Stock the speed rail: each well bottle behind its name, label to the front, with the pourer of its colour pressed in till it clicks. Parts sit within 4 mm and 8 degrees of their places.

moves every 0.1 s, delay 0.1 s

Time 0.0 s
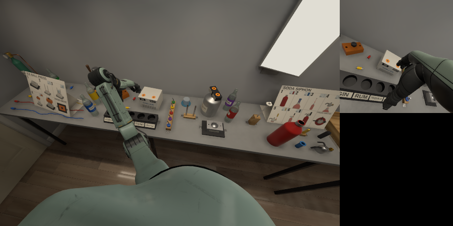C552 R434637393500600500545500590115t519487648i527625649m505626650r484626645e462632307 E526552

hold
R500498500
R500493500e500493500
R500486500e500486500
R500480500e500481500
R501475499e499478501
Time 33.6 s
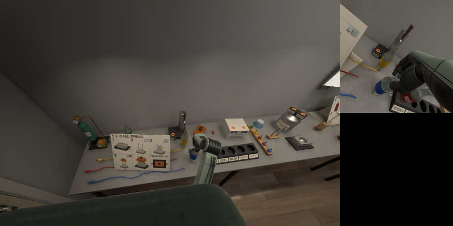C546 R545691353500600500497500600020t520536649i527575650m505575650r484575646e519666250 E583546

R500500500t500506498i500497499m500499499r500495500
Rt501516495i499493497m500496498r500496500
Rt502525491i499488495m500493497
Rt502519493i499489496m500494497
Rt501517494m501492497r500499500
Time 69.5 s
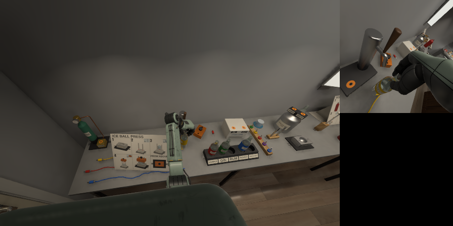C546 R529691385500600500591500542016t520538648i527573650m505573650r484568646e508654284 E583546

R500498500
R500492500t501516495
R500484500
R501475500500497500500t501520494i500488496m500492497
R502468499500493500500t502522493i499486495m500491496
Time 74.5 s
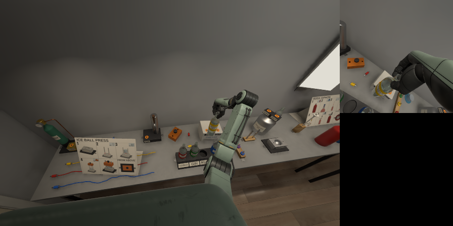C546 R577646387500600500483500599015t519538648i527572650m504573651r484565646e552636296 E583546

B528500500
B518500500
B508500500
hold
hold
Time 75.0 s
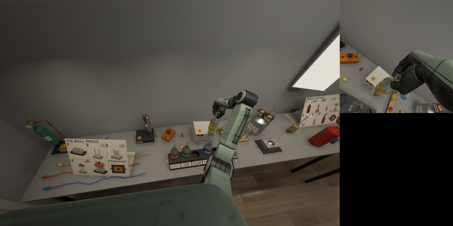C546 R577646387500600500483500599015t519538648i527572650m504573651r484565646e549636296 E583546

hold
hold
hold
R502499499500499500500
R501499497500497500500
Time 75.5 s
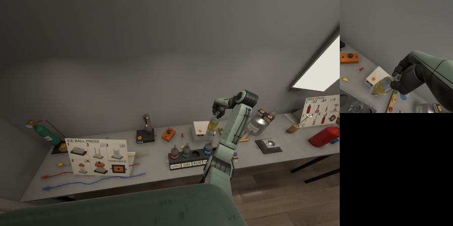C546 R577646387500600500483500599015t519538648i527572650m504573651r484565646e550636296 E583546

R504502494500495500500
R510507490500493500500
R516514486500491501500m502487494
R521520482500489501500
R523522479500487500500
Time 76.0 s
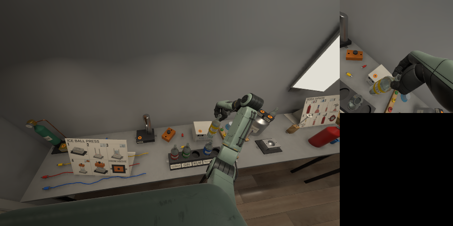C546 R582650383500600500472500596015t519538648i527572650m504573651r484565646e554636294 E583546

R522522477500486500500
R518521476500486500500
R513520476500487500500
R507518478500489500500
R501518481499491500500
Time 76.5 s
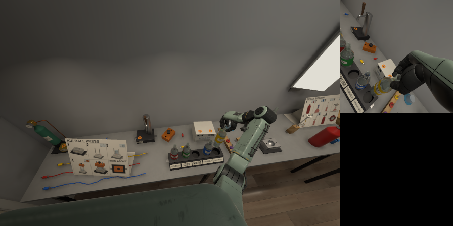C546 R592664371499600501448499586015t519538648i527572650m505573651r484565646e560637287 E583546

R498517487499493499500
R497515492500495500500
R498511496500498500500
R500507499
R500503500
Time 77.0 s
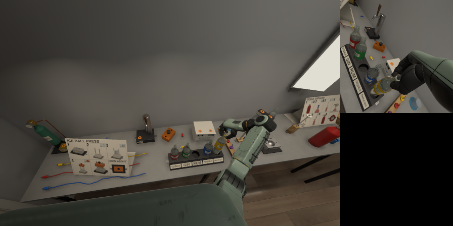C546 R592673365500600500439500579015t519538648i527572650m505573651r484565646e559641283 E583546

hold
hold
hold
hold
hold
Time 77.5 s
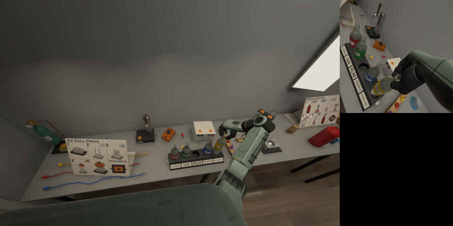C546 R592675365500600500439500579015t519538648i527572650m505573651r484565646e559641283 E583546

hold
R502501500
R503504500
R503506501500501500500
R503507501
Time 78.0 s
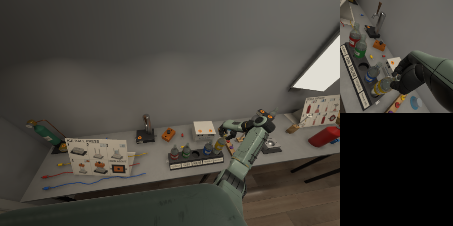C546 R593676365500600500439500579015t519538648i527572650m505573651r484565646e559641283 E583546

R502510500
R500512499
R499508499
hold
hold
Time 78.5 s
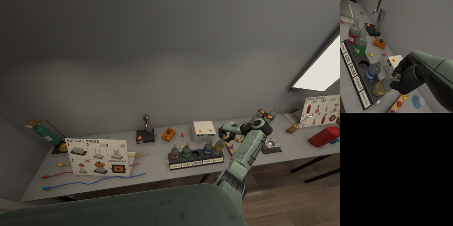C546 R593682365500600500439500580015t519538648i527572650m505573651r484565646e559641282 E583546

hold
hold
R500509500
R500519500
R500518499t503525492
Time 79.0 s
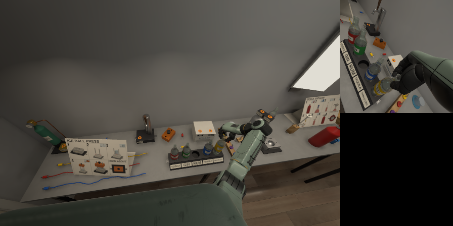C546 R594684365500600500439500580015t519538648i527572650m505573651r484565646e559641282 E583546

R500510499
R500504499
hold
hold
hold
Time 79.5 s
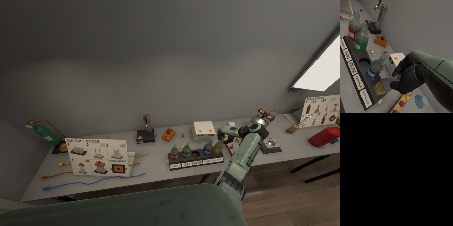C546 R594690365500600500439500580015t519538649i527571650m505572650r484565646e558642282 E583546

R500502501t502520494i500489496m501490496
R500503500t501507499i500496499m500497499
Rt500499500i500501500m500501500
R500502500r500501500
R500501500i499501500m500501500r500502500
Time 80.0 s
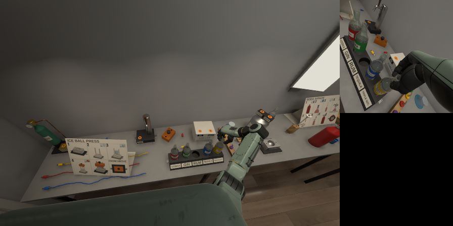C546 R594690366500600500439500580017t519536649i528572650m505573651r484565646e558642282 E583546

R500499500t500500499i499501500m500501500
R500491500t500498500i500503500m500503500r500504500
R500480500500501500500t500494499i500508499m500508499r500509500
R499470502500504500500t500491500i500512499m500510499r500508499
R496467506500508500500t500488500i500512500m500511500r500513500
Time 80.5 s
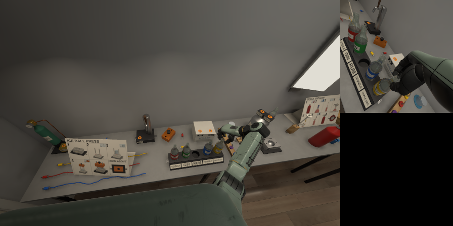C546 R594685365500600500440500580025t519533649i527576650m505577650r484569646e558642282 E583546

R491475516500512500500t500490500i500510500m500510500r500517500
R486486527500515500500t500495500
R480497539500516500500i500503500r500510500
R476503545500516500500
R475502547500516500500
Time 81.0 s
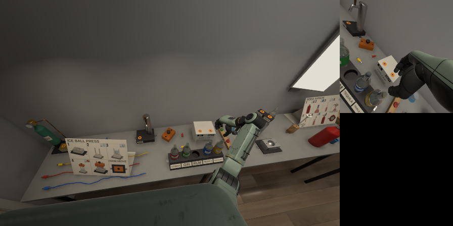C546 R588675377500600500461500592050t519521648i527590649m505591650r484590645e554642287 E583546

R475497547501516500500
R474492546501515500500
R474488546501515499500
R475488545501514499500
R476489542501513499500
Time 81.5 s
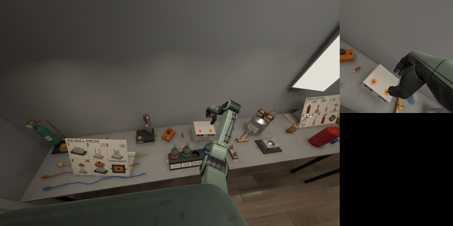C546 R574672403499600499490501599050t519521649i527591650m505591650r484591645e545635299 E583546

R481491534501511499500
R486494525501508499500
R493497513
R498499503501501500500
hold
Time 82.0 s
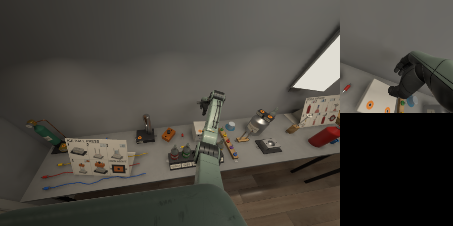C546 R565668419500600499507501600050t519521649i527591650m505591650r484591645e540627310 E583546

hold
R500500500
hold
R500500501
hold
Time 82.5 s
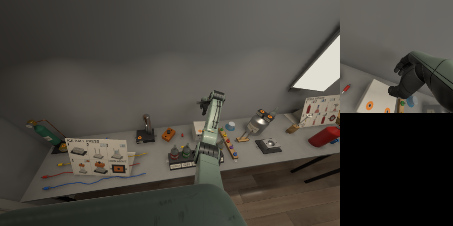C546 R565668419500600500508500600050t519521649i527591650m505591650r484591645e539627309 E583546

hold
hold
B501500500
B505500500
B510500500
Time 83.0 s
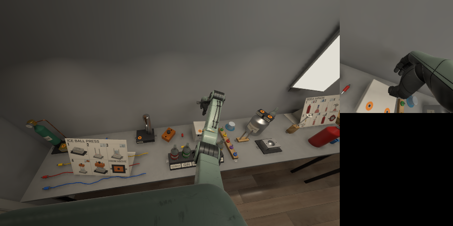C546 R565668420500600500507500600050t519521649i527591650m505591650r484591645e539627310 E583546

B515500501
B520500501
B525500501
B530500501
B534500501
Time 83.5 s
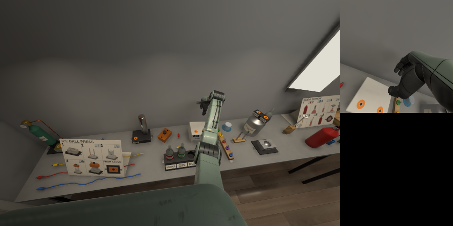C546 R565668420500600500507500600050t519521649i527591650m505591650r484591645e538627309 E583546

B538500501
B542500501
B546500501
B550500502
B553500502
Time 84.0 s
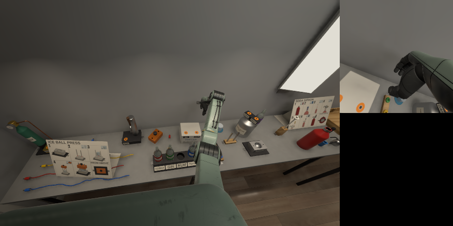C546 R565668420500600500507500600050t519521649i527591650m505591650r484591645e537627309 E583546

B556500502
B558500502
B560500502
B562500502
B564500502
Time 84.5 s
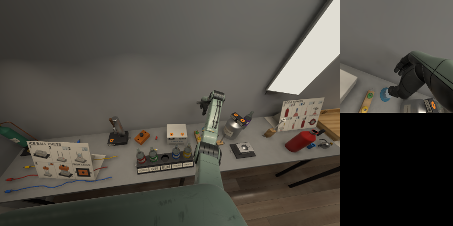C546 R565668420500600500507500600050t519521649i527591650m505591650r484591645e536627309 E583546

B565500502
B565500502
B564500502
B564500502
B564500502
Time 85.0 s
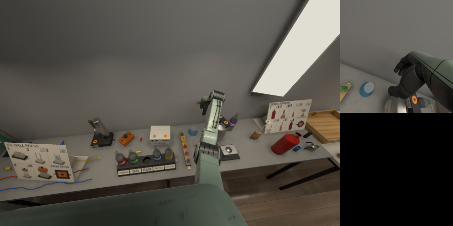C546 R565668420500600500507500600050t519521649i527591650m505591650r484591645e536627309 E583546

R500500500 B563500502
B561500502
B559500502
B557500502
B555500502
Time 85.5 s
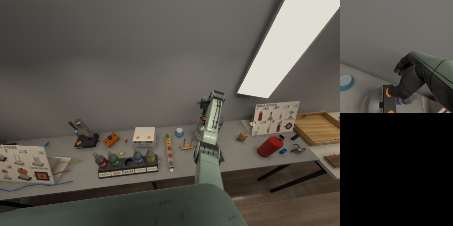C546 R565668420500600500507500600050t519521649i527591650m505591650r484591645e539627310 E583546

B551500501
B548500501
B544500501
B540500501
B536500501
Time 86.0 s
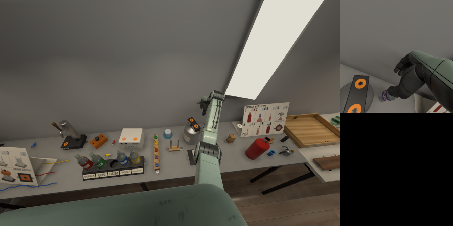C546 R565668420500600500507500600050t519521649i527591650m505591650r484591645e537627309 E583546

B532500501
B527500501
B522500501
B517500501
B512500500
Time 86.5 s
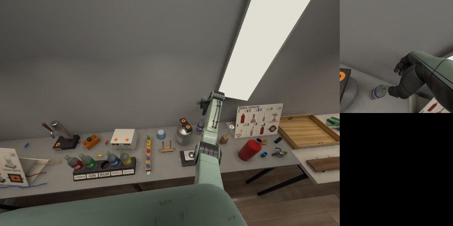C546 R565668420500600500507500600050t519521649i527591650m505591650r484591645e538627309 E583546

B507500500
hold
hold
hold
hold
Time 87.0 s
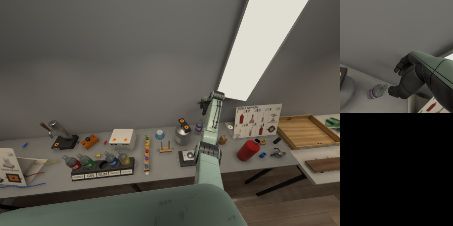C546 R565668420500600500507500600050t519521649i527591650m505591650r484591645e540627310 E583546

hold
hold
hold
R500508498t500505500i500497500m500496500r500497500
R500516496t500506500i500496500m500495500r500495500
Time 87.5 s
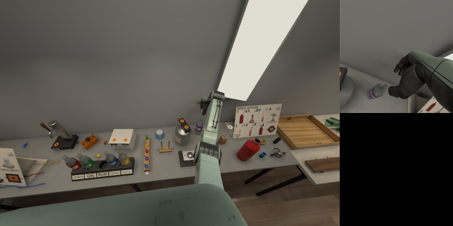C546 R565669420500600500507500600050t519521649i527591650m505591650r484591645e539627310 E583546

R501524495i500496500m500495500
R501529495t500501500i500501500m501500500r500496500
R500532496t501505500i500498500m500499500
R499530498t501500500i500499500m500499500r500499500
R499526499t500501500i500499500m500499500
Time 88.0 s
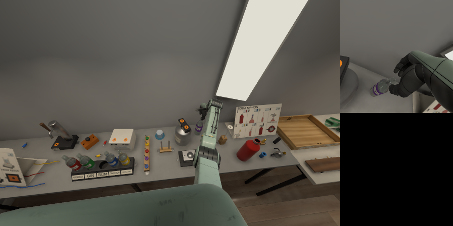C546 R565682418500600499507501600041t519527649i527588650m506587650r484585645e539631307 E583546

R500521499t500505499i500497500m500497500
R500511499t500499500i500499500m500499500
Rt500499500
R500500500m500501500
hold
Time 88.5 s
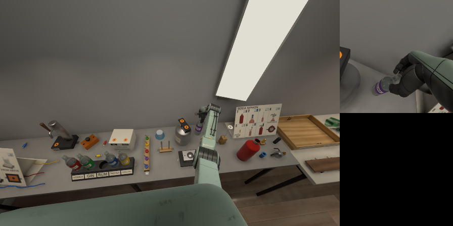C546 R565691417500600500507500600037t520528648i527585650m505584650r484585645e539631306 E583546

hold
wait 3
R501499499
hold
hold
hold
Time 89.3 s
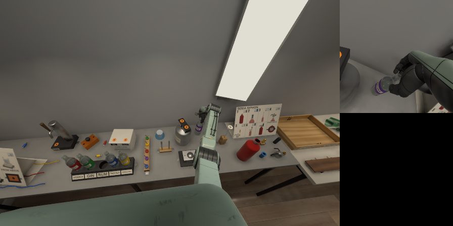C546 R566691417500600500507500600038t520528648i527585650m505585650r484585645e539631306 E583546

Rt500503500i500497500m500497500r500497500
Rt500504500i500496500m500495500r500495500
Rt500504500i500496500m500495500
Rt500504500i500496500m500495500r500495500
Rt500503500i500496500m500495500r500495500
Rt500503500i500496500m500495500r500495500
Rt500503500i500496500m500495500r500495500
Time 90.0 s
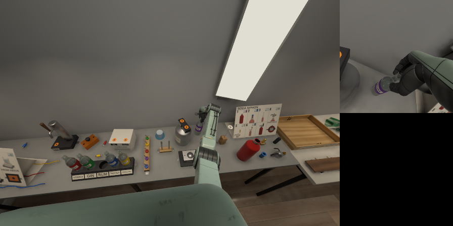C546 R566691417500600500507500600026t520533648i527579650m505578650r484578645e539631306 E583546

Rt500504500i500496500m500495500r500495500
Ri500495500m500495500r500495500
Rt500499500i501500500m500499500r500496500
Rt500509497i500496498m500498498
Rt502519494i500491497m500495497
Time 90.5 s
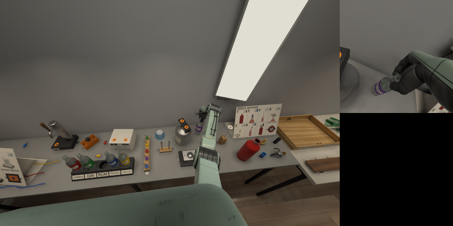C546 R566691417500600500507500600019t520536649i527575650m505572650r484571645e539631306 E583546

Rt502526491i499486495m500493496
Rm500492497
Rm501491497r500499500
hold
Ri500485496
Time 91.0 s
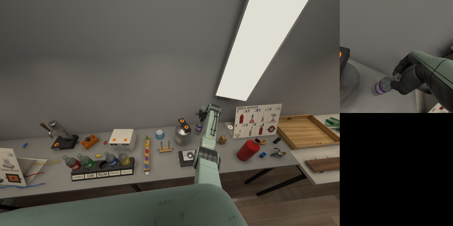C546 R566691417500600500507500600015t520539648i527575649m505573650r484570645e539631306 E583546

hold
hold
R499492500
R499484499
R500473500
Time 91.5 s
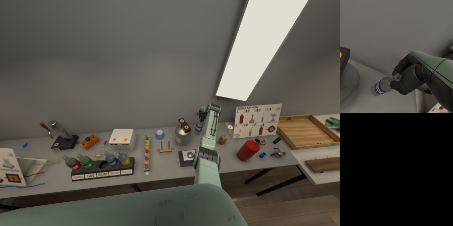C546 R565690417500600500508500600015t520539648i528574650m505573650r484569645e539632306 E583546

R500463500
R498454501501499500500
R496450501
R494448501499499500500
R491446502499498500500
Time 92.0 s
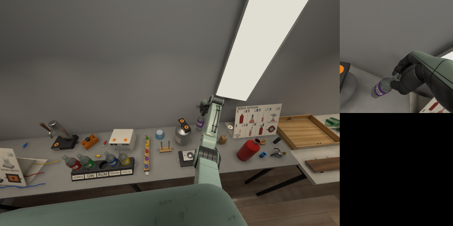C546 R564671417500600501507499600015t520539648i528574650m505573650r484569645e539630307 E583546

R488446502
R485448501499499500500
R480449500499498500500
R475450500500498500500
R470455499500498500500t502522493i498485495m500491496
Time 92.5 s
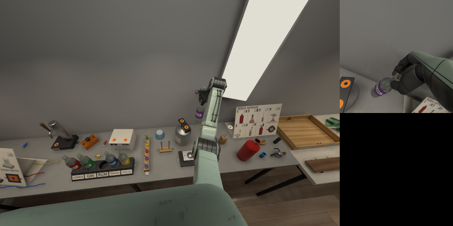C546 R558646418500600500504500600015t520539648i528574650m505573650r484569645e537622313 E583546

R464460498
R459468496499498500500
R454475494
R451483492500498500500
R449491490500497500500
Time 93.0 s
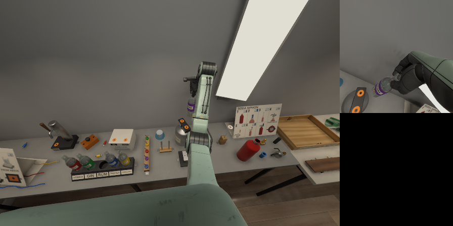C546 R539625417500600500501500600015t520539648i527575650m504573650r484569645e528618318 E583546

R449499489499497501500
R450504489499498501500
R452510488500497500500
R455514488500497500500
R460516488499498500500
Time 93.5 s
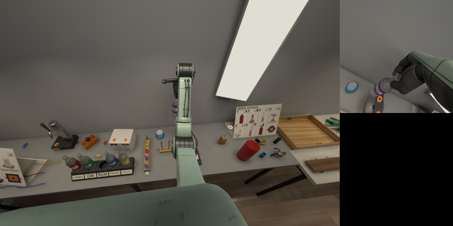C546 R511624412500600500496500600015t520539648i527575650m504573650r484569645e513624316 E583546

R467516489499498500500
R476514491500498501500
R483511493500498501500
R491505496
hold
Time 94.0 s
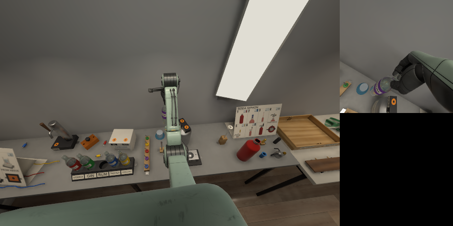C546 R492634406500600500492500600015t520539648i527575650m504573650r484569645e505631310 E583546

hold
hold
hold
R501498499 B500500501
B500500505
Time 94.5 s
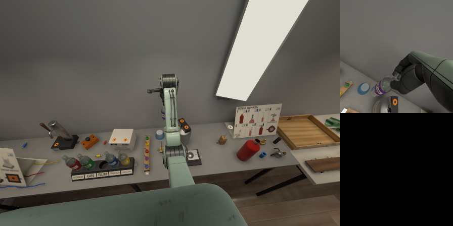C546 R491634406500600500492500600015t520539648i527575650m504573650r484569645e505632310 E583546

B500500514
B500500523
B500500532
R498498500 B500500540
R498498499t501521493i500484494 B500500547
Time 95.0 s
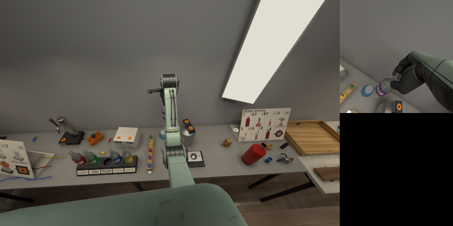C546 R491634406500600500492500600015t520539648i526575650m504572650r484569645e505632310 E583546

B500500552
R499498499 B501500557
B501500561
B500500563
B499500563
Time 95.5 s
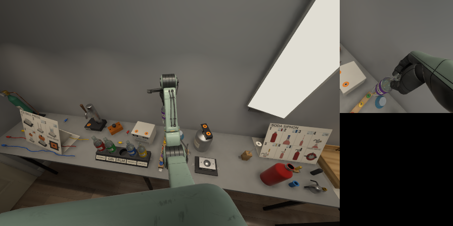C546 R491635406500600500492500600015t520539648i527574650m504572650r484569645e503632310 E583546

B500500563
B500500560
B500500556
B500500551
B500500546
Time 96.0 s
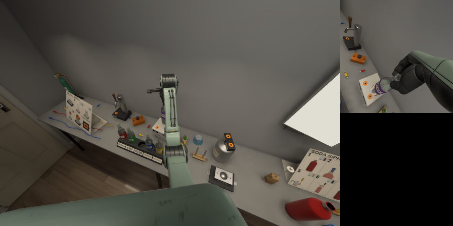C546 R491635406500600500492500600015t520539648i527574650m504572650r484569645e505632310 E583546

R501498499 B500500538
B500500530
B500500521
R502498499 B500500512
hold
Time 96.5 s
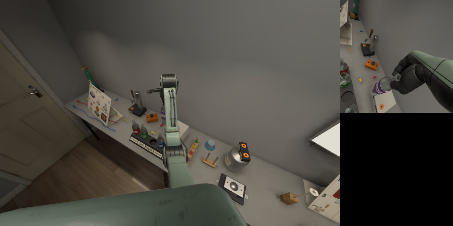C546 R491635406500600500492500600015t520539648i527574650m504572650r484569645e504632310 E583546

R502498499
hold
hold
hold
R500498499 E495500
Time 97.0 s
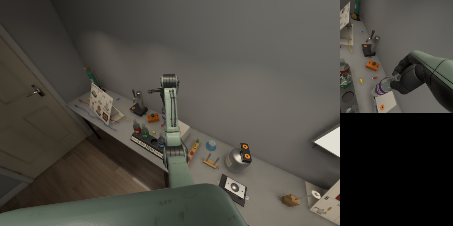C546 R491635406500600500492500600015t520539648i527574650m504572650r484569645e505632310 E583546

E474500
E443500
E413500
E399500
E405500
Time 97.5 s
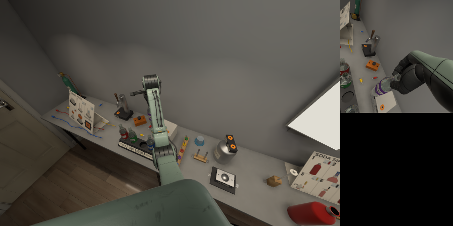C546 R457635401500600500472500596015t520539648i527574650m504572650r484569645e489632309 E572546

E430500
hold
hold
hold
hold
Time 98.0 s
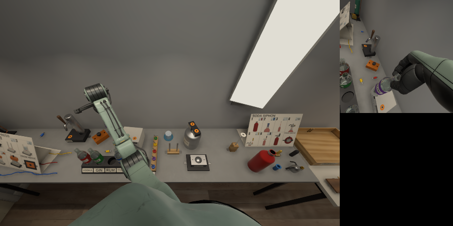C546 R400635375500600500440500580015t520539648i527574650m504572650r484569645e462632301 E551546

hold
hold
hold
R499500497
R498503494501499500500
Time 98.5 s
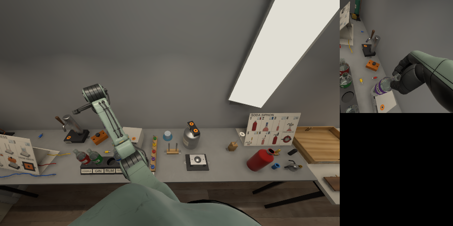C546 R400635375500600500440500580015t520539648i527574650m504572650r484569645e462632301 E551546

R496508489501498500500
R493514485500498500500
R490522480500497500500
R488526476500496500500
R486530473500495500500
